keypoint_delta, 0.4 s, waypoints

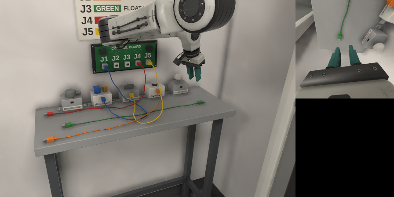R 226 379 1074, 23 94 25, -73 0 69, 28. Base. Camera 1371, 1 42 91, 100 -2 0

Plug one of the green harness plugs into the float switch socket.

R525593520504500461536500483 B500500500
